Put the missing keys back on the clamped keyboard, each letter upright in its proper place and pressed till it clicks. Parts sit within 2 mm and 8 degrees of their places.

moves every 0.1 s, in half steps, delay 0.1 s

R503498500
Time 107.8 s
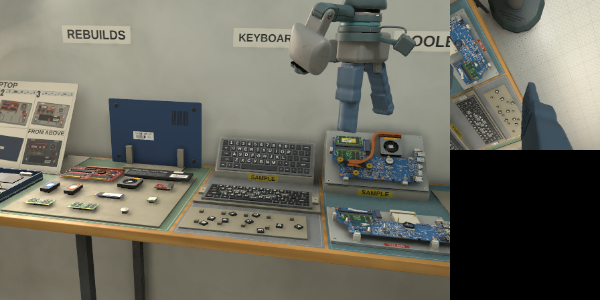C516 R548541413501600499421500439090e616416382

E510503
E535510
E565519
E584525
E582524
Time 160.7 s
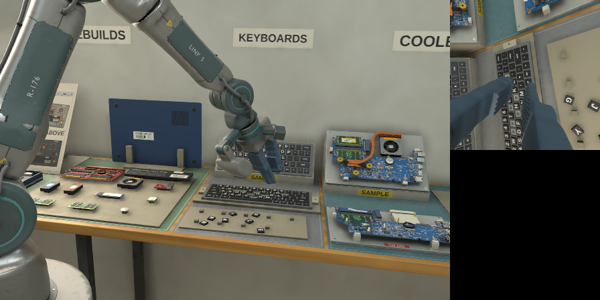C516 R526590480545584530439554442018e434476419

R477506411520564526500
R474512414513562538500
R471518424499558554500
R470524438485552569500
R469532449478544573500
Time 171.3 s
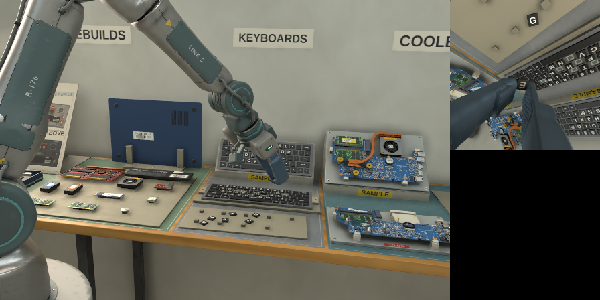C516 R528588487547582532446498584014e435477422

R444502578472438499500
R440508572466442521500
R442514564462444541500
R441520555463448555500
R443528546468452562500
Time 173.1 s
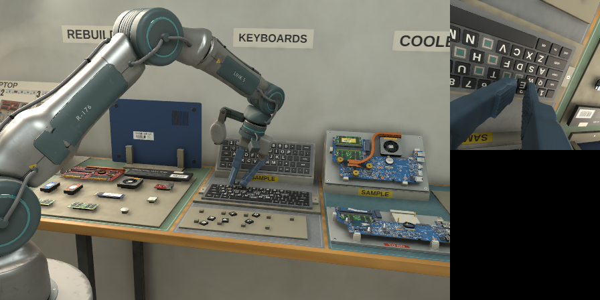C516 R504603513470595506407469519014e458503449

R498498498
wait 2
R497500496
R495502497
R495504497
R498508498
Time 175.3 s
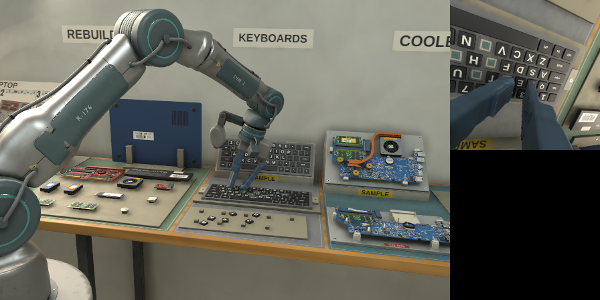C516 R504605512470595506407469520018e458504450

R510492498513504473500
R510490500514504470500
R510494500511504475500
R506502501505502487500
R500506500
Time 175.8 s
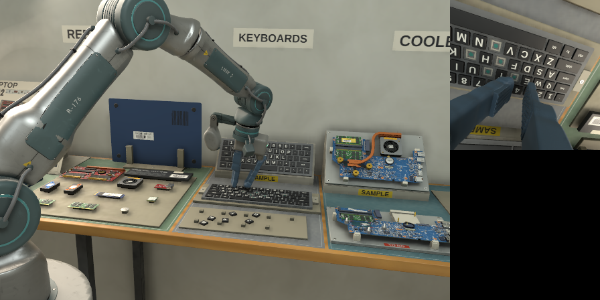C516 R507604512489598515403486520018e452495445

R500512500
R498512498
R498512498
R498510498500500500500
R498500498
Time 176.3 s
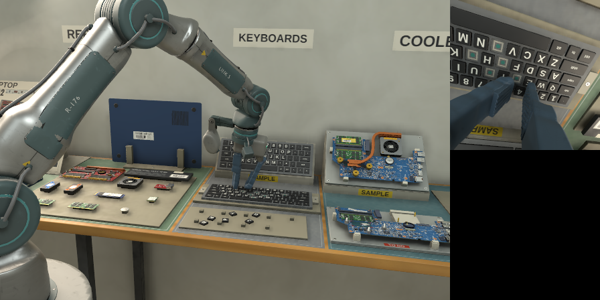C516 R507605512491598516403488521018e452495445

R498492498
R498482498
R498476498
hold
hold
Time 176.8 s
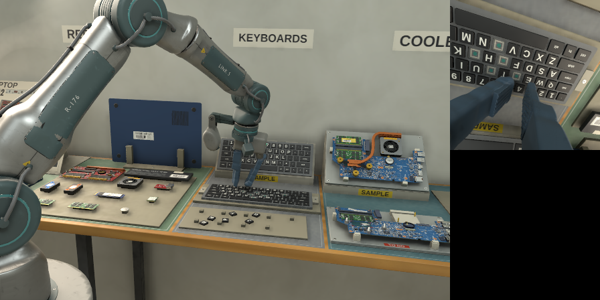C516 R507602512491598516403488521018e451494444

hold
R499478496502500498500
R500458490505500493500
R507450476510502473500
R515452464520504451500
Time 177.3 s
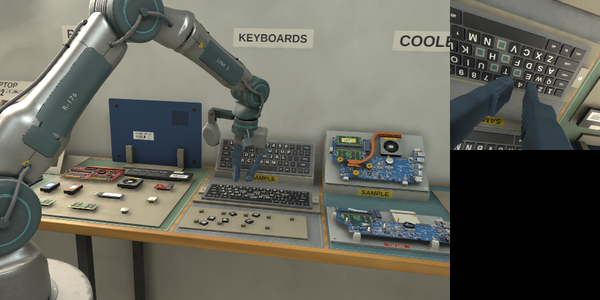C516 R508597511495598518402492521018e446488439

R518460451528504439500
R520472437529504439500
R517486414519510458500
R511498395508516483500
R505508390499526508500
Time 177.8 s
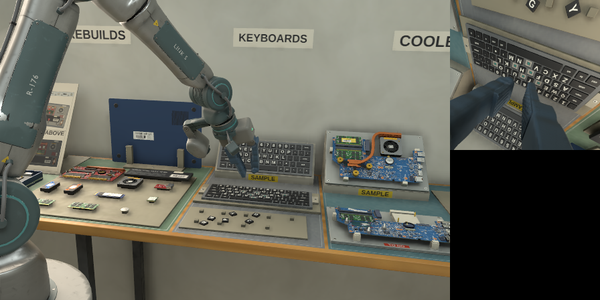C516 R512590496538585535409530528018e431476423

R499514397494534527500
R492520415482532547500
R486528435473526564500
R484538448473522568500
R484544456477518560500
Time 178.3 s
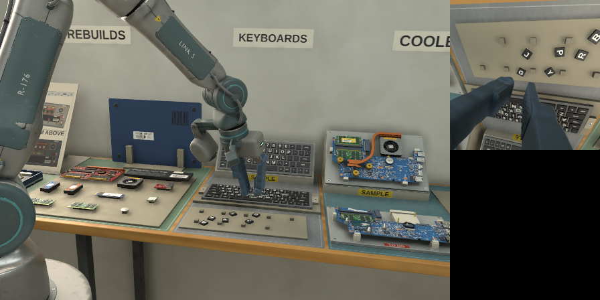C516 R511595472518597518413507549018e434476419

R488544472485512537500
R493540486
R495522493498502504500
hold
hold
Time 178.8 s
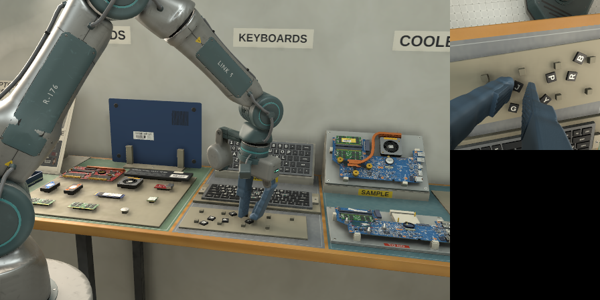C516 R509605465490599507419487557018e448484424

hold
hold
hold
R496498501
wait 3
R500500500499500498494
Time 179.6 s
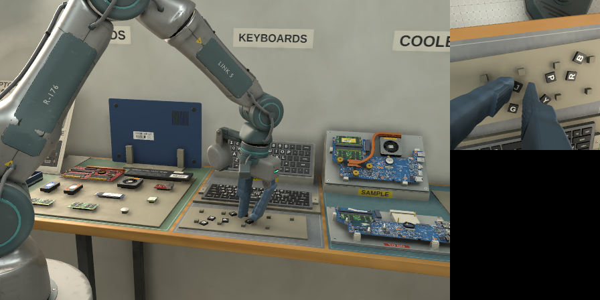C516 R509605465489599507419487557018e448484424

R500502500
R500506500
R499506498502498499500
R497506499
R497504499
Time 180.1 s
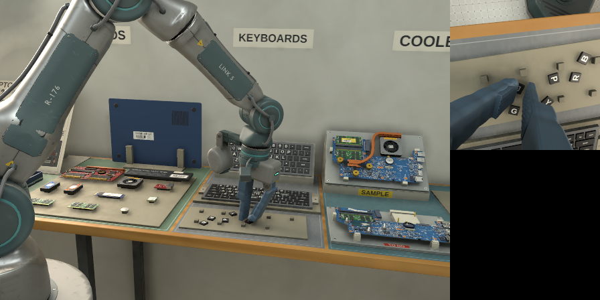C516 R509607465490599507418488556012e449484424

R503502498500490500500
R510498493500478500500
R517496489500460500500
R522496490499446498500
R531498490497446499500
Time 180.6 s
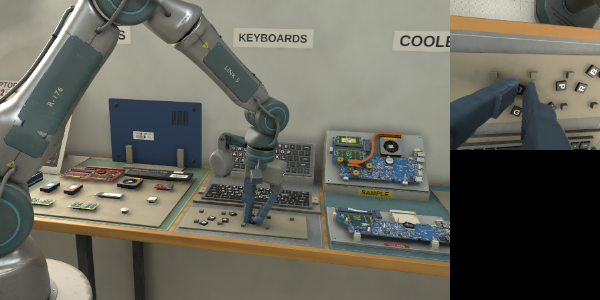C516 R513608464489599504406488532012e452486425

R537498492498458501500
R541498493500494500500
R544496493500528498500
R539496491500546500500
R538498489502552500500
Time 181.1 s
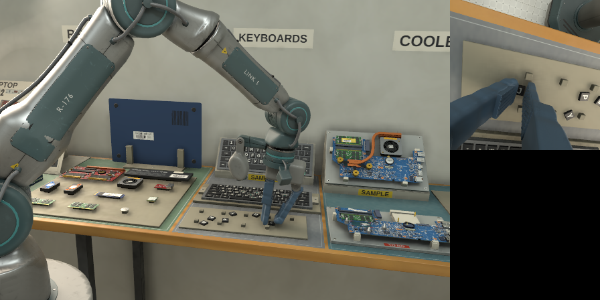C516 R525608462488599504406488533012e459491425

R538498482501554497500
R536496477499550498500
R530496475500544500500
R527498476502538499500
R518498482502526499500
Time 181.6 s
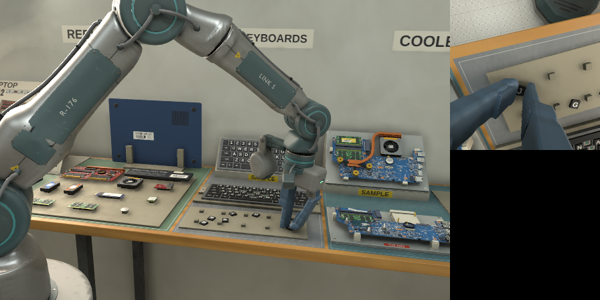C516 R534608456491599508428488568012e463493422

R509496489500514500500
R503498494499506499500
hold
hold
R500498497500506500506
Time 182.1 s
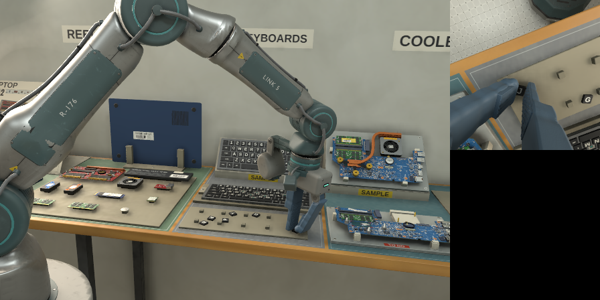C516 R536608454492599509435488575012e464493421

R502498494501516501500
R505498491502522501500
R507496488500524500500
R507496487500518497500
R505496489501510498500
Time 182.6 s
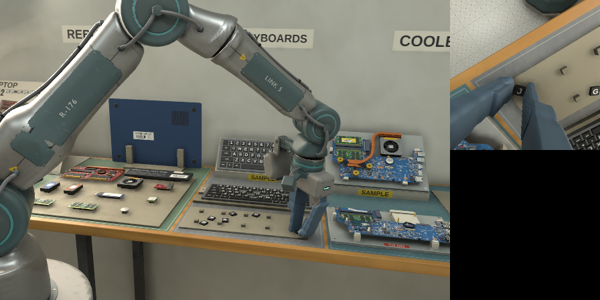C516 R538608452493599511448488585018e465493419

R502498489500502500500
R502498489
R502498492500496500500
R503498490500494500500
R502498489500494500500
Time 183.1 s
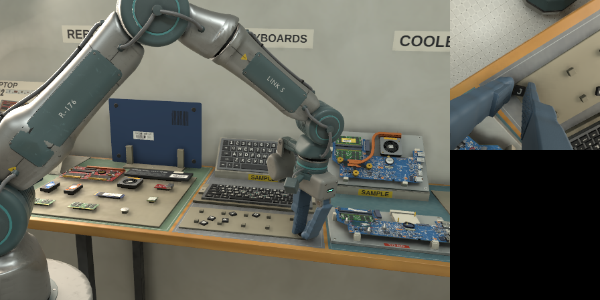C516 R539608450493599511448487585018e465493418

R501496491498492499500
R502496494498492499500
R501496496
R498490499500504500500
R497484501503514499500
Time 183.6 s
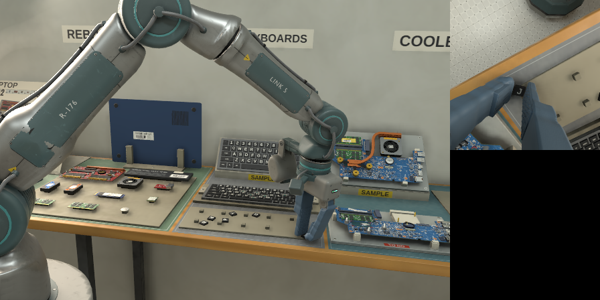C516 R540608448493599510444488582018e466494418

R501486498506542502500
R505494496508572503500
R509498495510590503500
R507498496510594501500
R509496493510594499500
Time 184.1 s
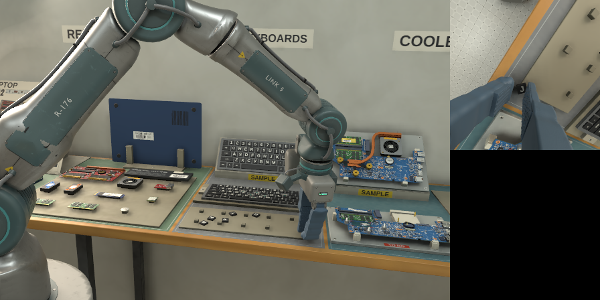C516 R542606447500598518498482598018e464492415

R510498493510594497500
R511498493509592494500
R508498494508586494500
R506496494507568496500
R503498494503546497500
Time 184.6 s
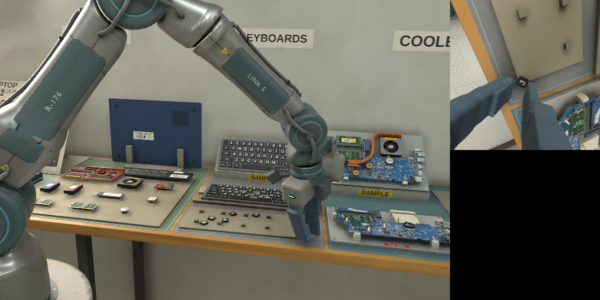C516 R545606446519596518571474566018e458487413

R501498498500522497500
R500496500500506497500
hold
R496496499500500500500
hold
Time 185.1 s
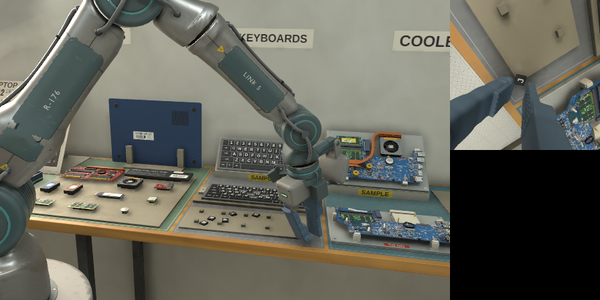C516 R545606445523596516579472554018e457486414

R497498501
R499500502
R501504503
R499508502
R498510499
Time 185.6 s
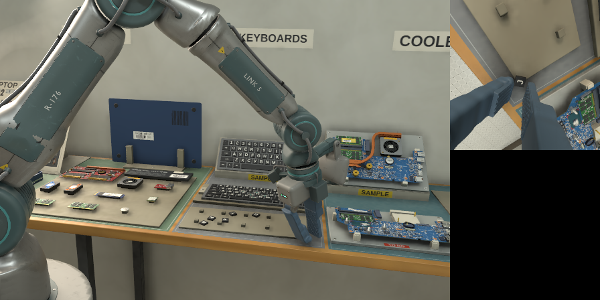C516 R545607445523596516579472554018e457487414

R498510499
R498506499
R497502501
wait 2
R497498500500500500494
hold
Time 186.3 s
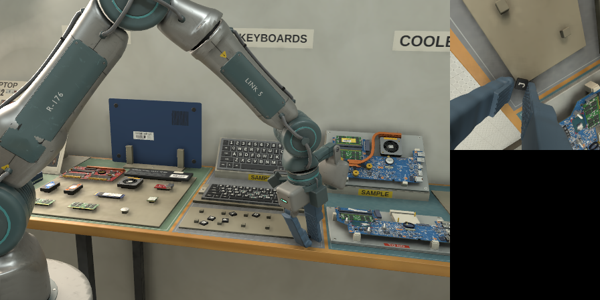C516 R545609445523596516579472554018e459488414

hold
hold
R498494499
R498490499
R498482499
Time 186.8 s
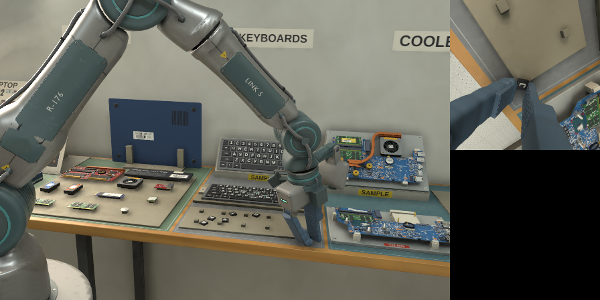C516 R545609445523596516579473555014e459487414

R497474500
R497476500
R497486500
hold
hold
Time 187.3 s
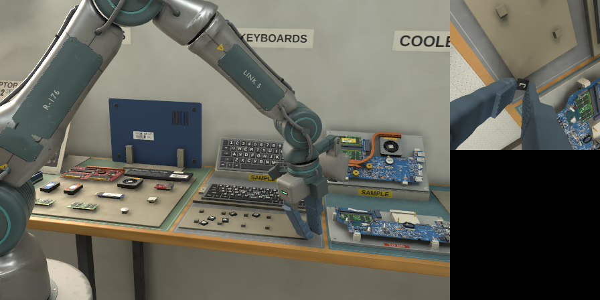C516 R545605445523596516579472554014e456486414

R496478502498494499500
R496460509495482497500
R493452520489460487500
R494456531483440476500
R495460537479428464500
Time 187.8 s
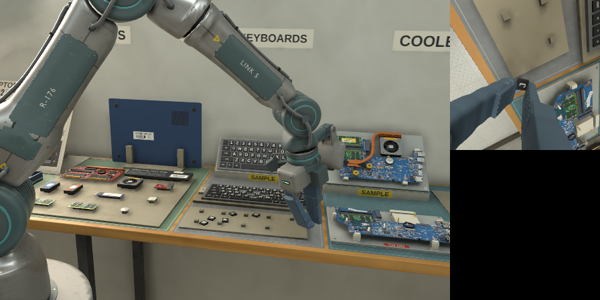C516 R545599448524596515569472567014e453484414

R493470539477424459500
R491478543474422457500
R489482546474422459500
R486484546471422464500
R485488547466422468500
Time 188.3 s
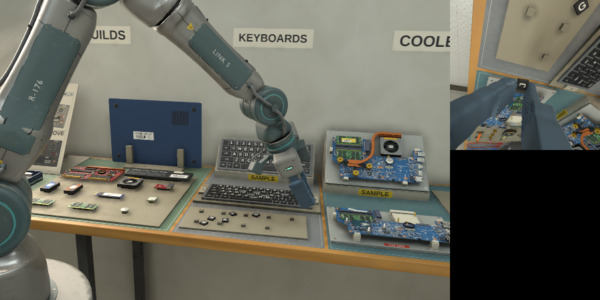C516 R544592459546587520497479598014e443479415

R482492550463422472500
R480492550460422474500
R479494550458422476500
R477494549459422477500
R477496549461422477500
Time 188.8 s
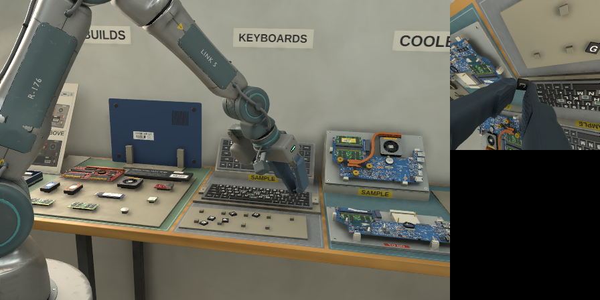C516 R539590472550582527430520569014e440478419

R477494549460422477500
R474496548457422480500
R472500545455422486500
R473504540452424499500
R472506535449426509500
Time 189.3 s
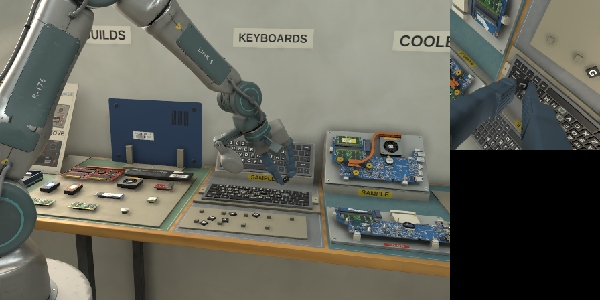C516 R532590486542586528414548484014e441480425

R471508532446428518500
R472510528444430525500
R474514523443432531500
R472518521444434535500
R474524518447438537500
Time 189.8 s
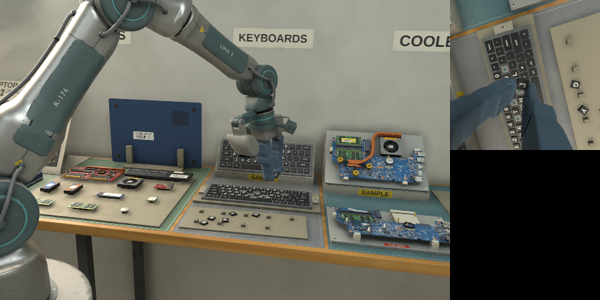C516 R526593495510599498443504418014e453494442

R476530514453446535500
R481536511469464524500
R487536506485480513500
R494520500497490505500
R498506498
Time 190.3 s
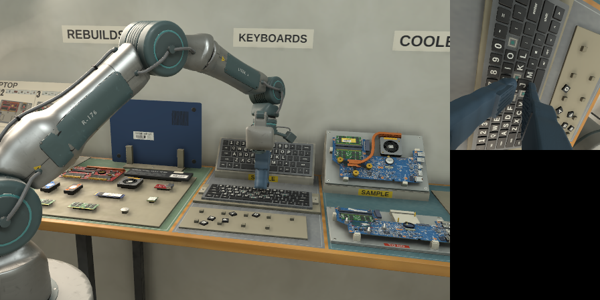C516 R521602498494595470479469407014e460509455

hold
hold
hold
R498500500500500498500
R498504500
R498508500500500498500
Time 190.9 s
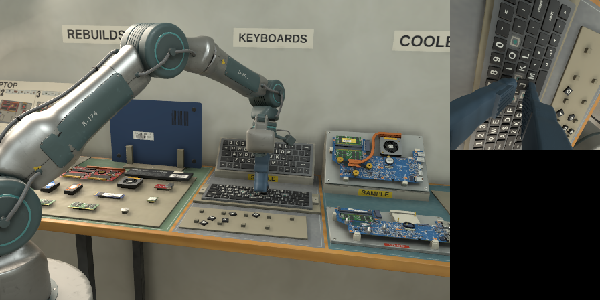C516 R521603498494595470480469407014e460509455

R500508498
R498506498
R498506498
hold
hold
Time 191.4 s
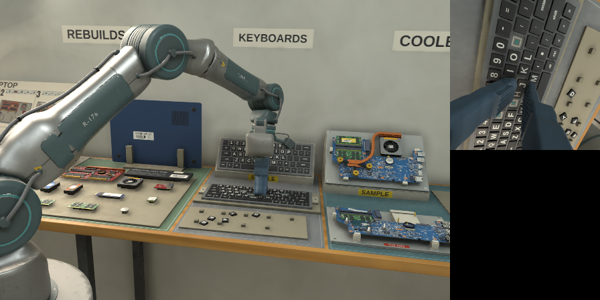C516 R521606498495595470480469407014e460510455

hold
R498496498500500500504
hold
hold
hold
R498500500
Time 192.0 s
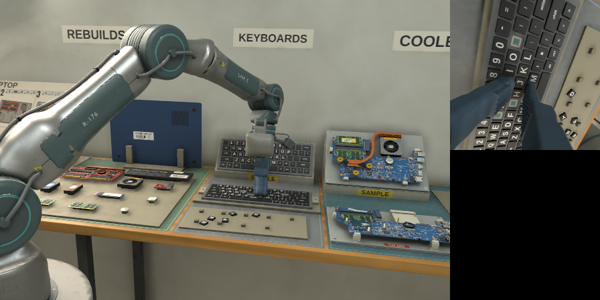C516 R521605498495595470480469407018e460510455

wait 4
R498496500
R498492500502500500500
R497490507513502505500
R498490511527504513500
R500492510530504514500
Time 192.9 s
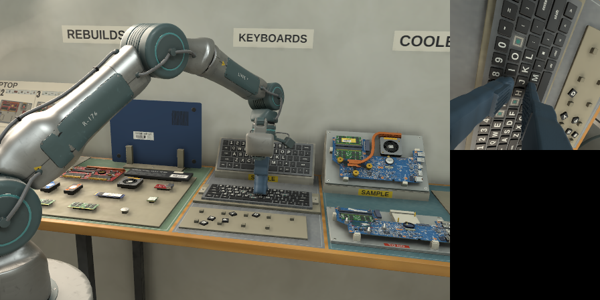C516 R521605499493596473480472406018e460509454

R498494509523504513500
R497500507514502507500
R498506502
R498512498
R498514498
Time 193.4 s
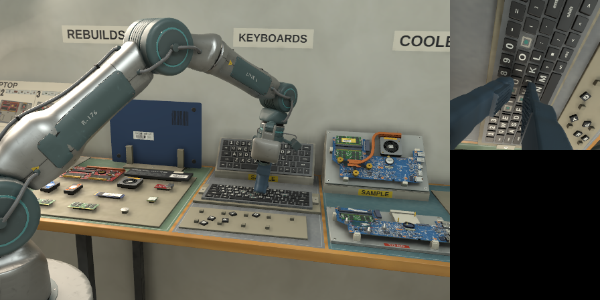C516 R521605501484598491479487403018e463508450

hold
hold
R498500498
R498490498
R498482498
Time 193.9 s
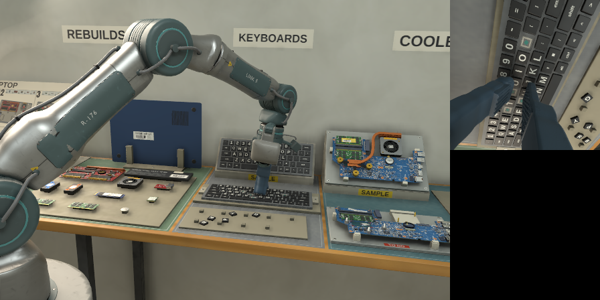C516 R521605501485598491479487403018e463508450

R498476498
R498484498
R498492498
hold
hold
hold
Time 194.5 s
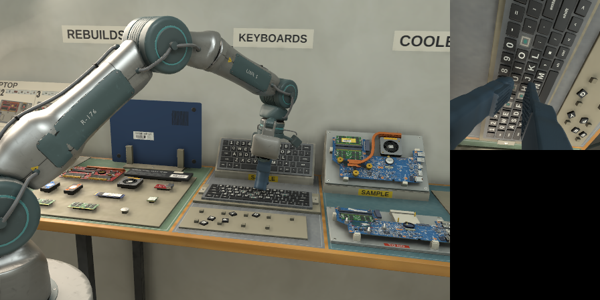C516 R521602501484598491479487403018e462507449

R495480497502510498500
R494464493502524491500
R491456490511546477500
R490462488520566464500
R487468486532578462500
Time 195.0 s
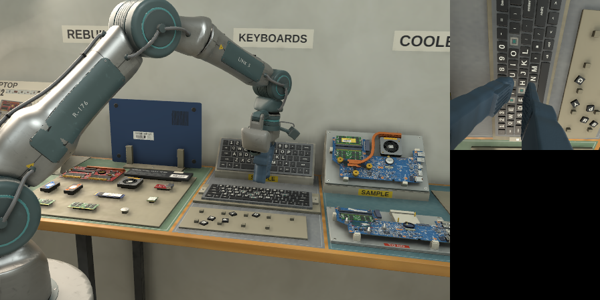C516 R520596500495600499454496411018e457499445

R488476484538584466500
R489482483544586474500
R487486484548586481500
R486488482553586490500
R482490481555586499500
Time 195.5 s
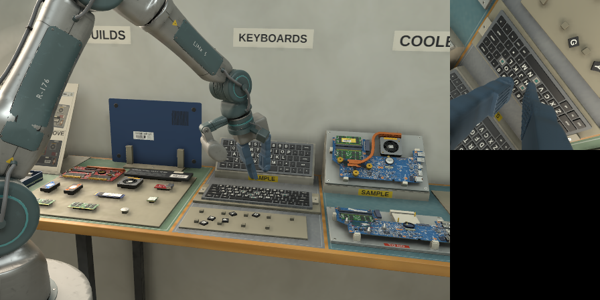C516 R517591495531592526410536477018e438480428

R481492479550586513500
R480496478548586524500
R480498476545586530500
R478500475543586533500
R476500477541586537500
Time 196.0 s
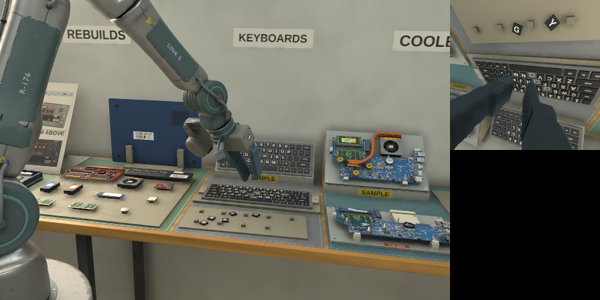C516 R512590489542584534423513563018e429475420

R476500476540584537500
R476500475540586536500
R476502475539586536500
R478500476538586536500
R478502474537588535500
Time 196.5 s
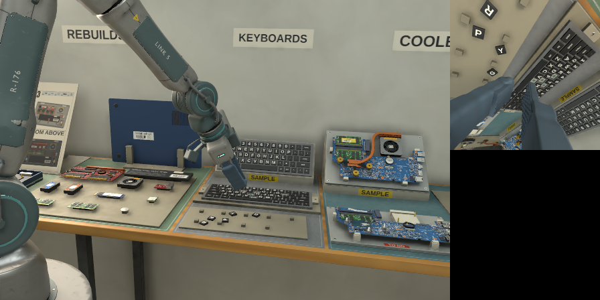C516 R506591483540586532497466594018e424473416

R476502474534588536500
R473506472531588537500
R473508472523590540500
R472512471512590543500
R472516470499588543500
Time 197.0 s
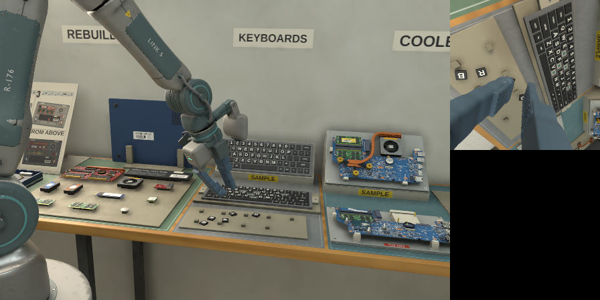C516 R499593475531592522582462543018e422472415

R472522468491588541500
R472530471486588533500
R476538474486582524500
R482540482492556512500
R490538489498532502500
